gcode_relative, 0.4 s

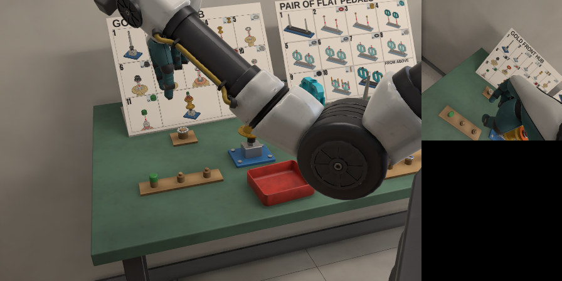R 560 -275 203, 1 0 -100, 76 -65 0, 14, tips 15 26 124, 15 68 125, 6 43 73, -10 41 66, -22 39 59. Base. Camera 164 245 458, 44 -75 -50, -87 -49 -4

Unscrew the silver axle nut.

G91 G1 X-58.8 Y-89.0 Z4.8 A0.0 B-0.2 C-21.6 S14.2
